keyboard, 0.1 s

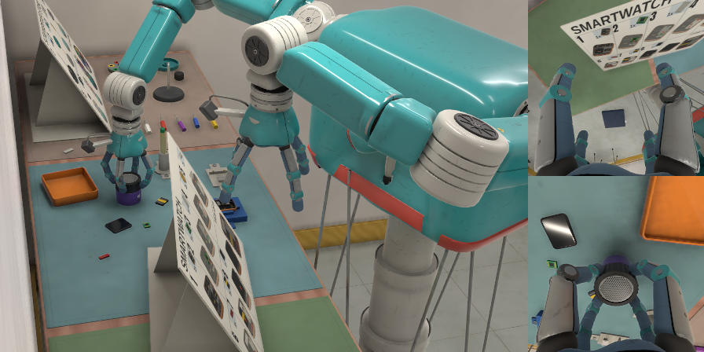R -243 941 1555, 0 100 0, 22 0 98, 49, tips 0 -31 122, 31 0 122, 0 31 122, -31 0 122. L 37 626 1052, 0 100 0, -61 0 79, 126, tips 0 73 123, 73 0 123, 0 -73 123, -73 0 123. Base. Camera 991, 3 51 86, 100 -5 0

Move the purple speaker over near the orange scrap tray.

R> f2 x15
